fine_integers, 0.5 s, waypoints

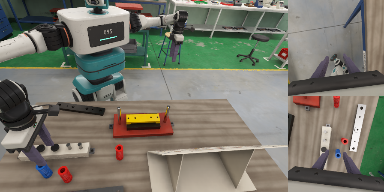R 431 -447 135, 0 1 -100, 81 -59 0, 60. L 270 420 177, 0 0 -100, 81 -59 0, 60. Base. Camera 826 -398 643, -53 54 -66, 67 74 7
43076,-44658,13512,-27921,-14270,-28,5971,26964,42005,17659,27984,14209,7,6012,0,0,0

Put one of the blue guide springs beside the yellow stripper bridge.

42666,-47789,11175,-27978,-14286,7,5971,26972,42007,17664,27994,14213,10,6012,-19,-6,1
